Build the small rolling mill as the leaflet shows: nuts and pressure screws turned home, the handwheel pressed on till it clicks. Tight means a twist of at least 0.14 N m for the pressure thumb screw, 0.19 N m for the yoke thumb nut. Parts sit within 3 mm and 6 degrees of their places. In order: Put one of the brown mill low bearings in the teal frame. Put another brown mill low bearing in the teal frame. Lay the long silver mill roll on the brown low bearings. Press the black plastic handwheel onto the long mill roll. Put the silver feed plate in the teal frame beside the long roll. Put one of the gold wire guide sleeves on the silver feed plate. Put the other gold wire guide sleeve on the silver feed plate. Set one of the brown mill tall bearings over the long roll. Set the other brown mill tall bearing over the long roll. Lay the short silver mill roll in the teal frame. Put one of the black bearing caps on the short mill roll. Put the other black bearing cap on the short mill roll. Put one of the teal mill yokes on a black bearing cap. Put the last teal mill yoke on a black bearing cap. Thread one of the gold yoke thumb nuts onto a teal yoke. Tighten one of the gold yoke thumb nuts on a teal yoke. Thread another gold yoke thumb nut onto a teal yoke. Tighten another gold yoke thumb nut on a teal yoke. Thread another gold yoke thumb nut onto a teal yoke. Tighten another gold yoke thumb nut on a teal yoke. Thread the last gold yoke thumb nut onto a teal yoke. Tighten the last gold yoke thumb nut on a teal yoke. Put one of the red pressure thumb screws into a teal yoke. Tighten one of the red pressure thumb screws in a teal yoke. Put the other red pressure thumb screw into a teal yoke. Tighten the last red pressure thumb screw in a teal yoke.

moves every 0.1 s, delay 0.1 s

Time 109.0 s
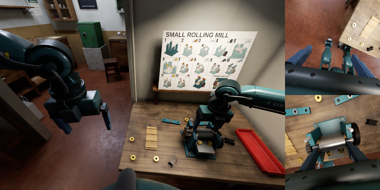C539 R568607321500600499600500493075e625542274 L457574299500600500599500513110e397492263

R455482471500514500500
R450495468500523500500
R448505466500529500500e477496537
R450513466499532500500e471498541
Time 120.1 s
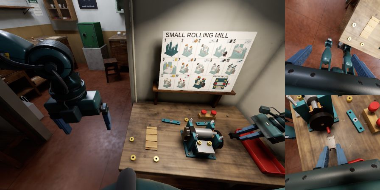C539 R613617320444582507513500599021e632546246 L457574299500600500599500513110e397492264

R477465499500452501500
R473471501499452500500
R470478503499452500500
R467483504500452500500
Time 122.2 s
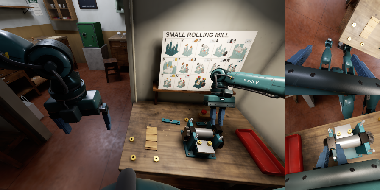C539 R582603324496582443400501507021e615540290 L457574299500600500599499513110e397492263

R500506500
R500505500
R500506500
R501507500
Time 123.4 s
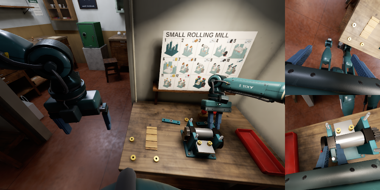C539 R582611324496582443400500508021e614543291 L457574299500600500599499513110e397492263

hold
R500500500
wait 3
R500500500500500500510
R500500500500500500507
hold
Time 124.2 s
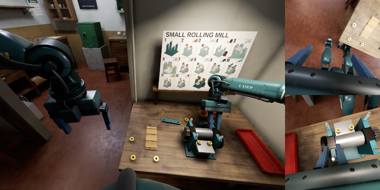C539 R582611324496582443400501508024e614543291 L457574299500600500599499513110e397492263

hold
R500498500
R501489500
R502478501
R505469511502504500500
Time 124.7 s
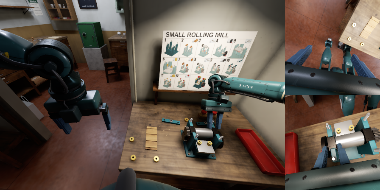C539 R582609324496582443400501508028e614542291 L457574299500600500599500513110e397492263

R509467522504510499506
R513479532509522497500
R514496537514534495500
R514509535516541493500
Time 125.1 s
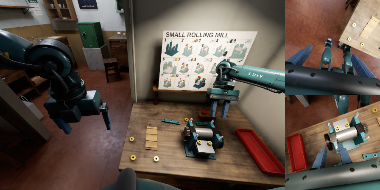C539 R585598333489586450403502524034e615539290 L457574299501600500599499513110e397492263

R513516531515542491500e511500484
R511522526514541488500e510499485
R510526521512542486500
R509531516510542485500
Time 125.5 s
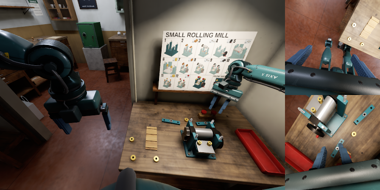C539 R591604346480596480433502575034e619539285 L457574299501600500599499513110e397492264

R508535512508541484500
R507537508505533487500
R504536504503524490500
R503530502501513495500
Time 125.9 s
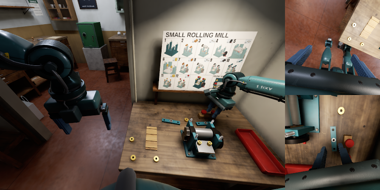C539 R594617351496600499483500599034e620541284 L457574299500600500599499513110e397492264

R501520501500504498500
R501511500
hold
hold
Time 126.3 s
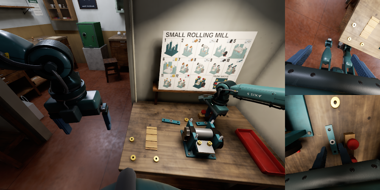C539 R595627352501600500495500600034e618544286 L457574299500600500599500513110e397492264

hold
R499510500500500501500
R498520500
R498524500
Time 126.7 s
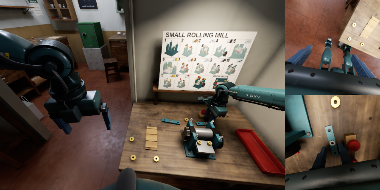C539 R594630352500600500495500600034e618545287 L457574299500600500599499513110e397492264

R500521500
R500516500
R500510500
R500506500
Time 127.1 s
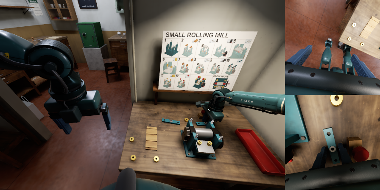C539 R594638352500600500495500600034e616548289 L457574299500600500599500513110e397492264

R500503500500500500466
hold
hold
hold
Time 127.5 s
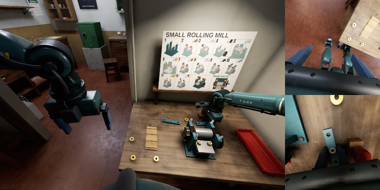C539 R594639352500600500495500600022e615549289 L457574299500600500599499513110e397492264

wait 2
R500498500
R500488500e502491498
R500474500500499500500
R500456499500495500500
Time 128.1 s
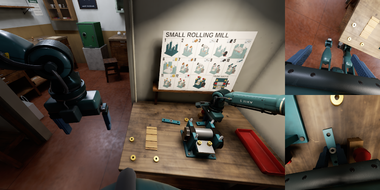C539 R594637352500600500495500600022e616547289 L457574299500600500599500513110e397492263

R499445497500488500500
R498440495500475500500
R497442493500462500500
R495446489500455500500
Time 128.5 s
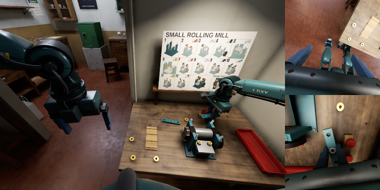C539 R594617351500600500477500597022e620541283 L457574299500600500599500513110e397492264

R493453484500453500500
R489461475500452500500
R485469467499452500500
R481482457499454500500
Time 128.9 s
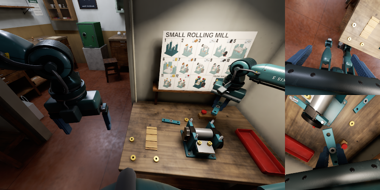C539 R591597344500600501421499561022e624538276 L457574299500600500599500513110e397492263

R479496451500459500500
R481510455500474500500
R484518464499488500500
R491520480499496500500
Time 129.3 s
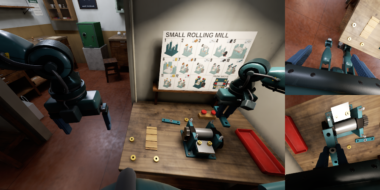C539 R583594326500600501401500511022e629540265 L457574299500600500599499513110e397492264

R496518493
R499510499
R500504500
hold
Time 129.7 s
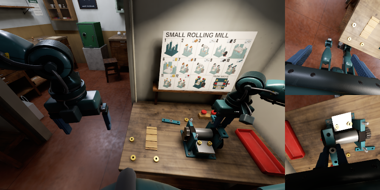C539 R581601320500600500400500507022e629542263 L457574299500600500599500513110e397492263

hold
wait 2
R500501499
R500503499
R500505500
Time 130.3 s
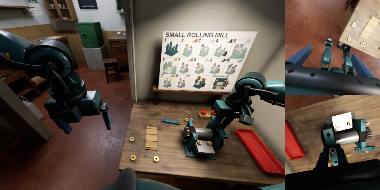C539 R581601320500600500400500507022e629542263 L457574299500600500599499513110e397492264

R500505500
R500505500
R500505500
R500505500
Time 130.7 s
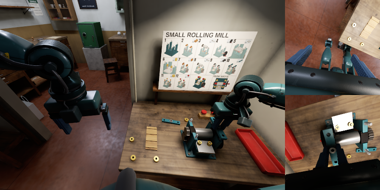C539 R581604320500600500400500507022e629542263 L457574299500600500599500513110e397492264

R500505500
R500505500
R500505500
R500505500
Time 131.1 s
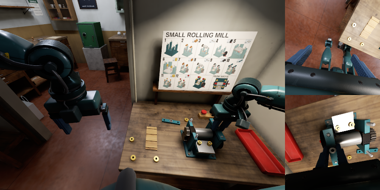C539 R581606320500600500400500507022e629542263 L457574299500600500599500513110e397492264

R500506500
R500505500
R500503500
hold
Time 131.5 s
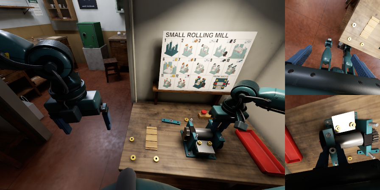C539 R581608320500600500400500507022e629543264 L457574299500600500599499513110e397492264

hold
R500500500
hold
hold
hold
R500499500
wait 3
R500500500500500500510
R500500500500500500509
hold
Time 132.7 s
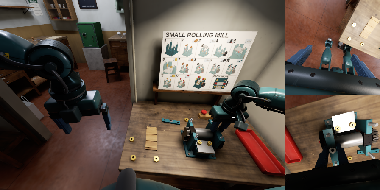C539 R581608320500600500400500507029e629543263 L457574299500600500599499513110e397492264

hold
R500498500
R500489500
R498479501
R489471510500501500500
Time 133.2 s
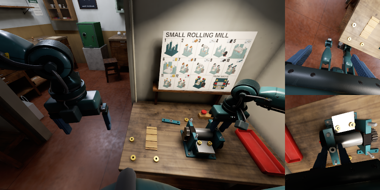C539 R581606320500600500400500507031e629542263 L457574299500600500599500513110e397492264

R478469520500504500512
R467478530500517500500
R460489536500531500500
R459498537500541500500e471489549
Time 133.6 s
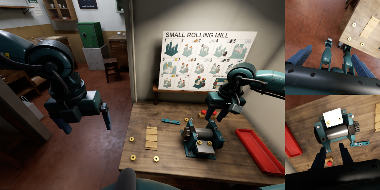C539 R573595328500600500402500518042e625539274 L457574299500600500599500513110e397492264

R463502533500545500500e470490542
R467507530500547500500
R469512529500547501500
R470519527501547501500
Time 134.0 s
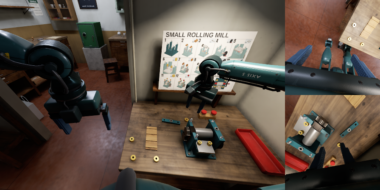C539 R557595342501600500431501572043e613535292 L457574299500600500599500513110e397492264

R473527524501546500500
R478538521500545500500
R483546517500542500500e477515518
R489548511501530500500
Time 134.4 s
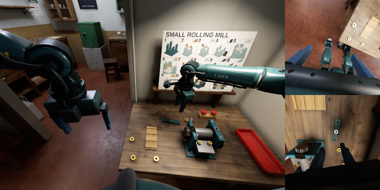C539 R545606352500600499491501600043e601539303 L457574299500600500599500513110e397492263

R494543506501516500500
R498533503501507500500
R500522501
R500511500
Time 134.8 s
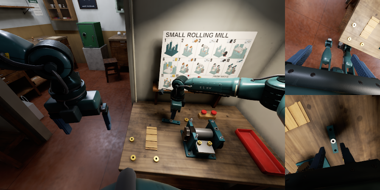C539 R542624355500600499521501598043e594546307 L457574299500600500599500513110e397492264

hold
R500500500
hold
R500502500
